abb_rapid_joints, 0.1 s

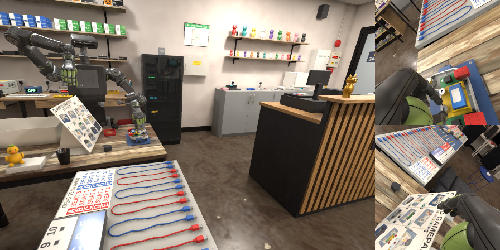R joints 142 24 -114 116 95 -69 87, 424 -44 1106, 0 0 -100, 100 0 0, 96, tips 15 -12 123, 21 106 124, 4 106 125, -13 107 122, -28 104 102. L joints 33 36 -25 95 25 -80 35, 563 309 816, -1 0 -100, -97 -22 1, 3, tips 15 -34 123, 16 -60 124, 6 -44 73, -10 -40 65, -21 -40 59. Torso joints 380. Base. Camera 1747 137 1244, -86 40 -32, 41 91 4
T_ROB_R: MoveAbsJ [142.2,24.1,-113.8,115.5,95.5,-68.5,87.5], vmax, fine, tool0;
T_ROB_R: g_MoveTo 96.0;
T_ROB_R: Set_thumb [15.0,-12.0,123.1];
T_ROB_R: Set_index [21.1,105.6,124.2];
T_ROB_R: Set_middle [3.9,106.3,125.3];
T_ROB_R: Set_ring [-12.5,106.7,121.6];
T_ROB_R: Set_little [-28.1,104.4,102.2];
T_ROB_L: MoveAbsJ [32.6,36.3,-24.7,94.7,24.6,-79.8,35.1], vmax, fine, tool0;
T_ROB_L: g_MoveTo 3.2;
T_ROB_L: Set_thumb [15.3,-33.6,123.4];
T_ROB_L: Set_index [15.8,-60.1,124.1];
T_ROB_L: Set_middle [6.4,-43.5,73.0];
T_ROB_L: Set_ring [-9.8,-40.1,65.0];
T_ROB_L: Set_little [-21.3,-39.5,58.7];
Set_torso [379.9];
Set_base [0.0,0.0,0.0];

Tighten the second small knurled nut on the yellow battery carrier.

T_ROB_L: MoveAbsJ [31.8,36.0,-24.9,94.2,23.9,-78.6,35.3], vmax, fine, tool0;
T_ROB_L: g_MoveTo 8.4;
T_ROB_L: Set_thumb [15.4,-29.7,124.5];
T_ROB_L: Set_index [15.5,-63.8,125.7];
T_ROB_L: Set_middle [5.9,-43.5,74.3];
T_ROB_L: Set_ring [-10.3,-40.1,66.2];
T_ROB_L: Set_little [-21.5,-39.6,59.1];
Set_base [0.1,0.0,0.0];
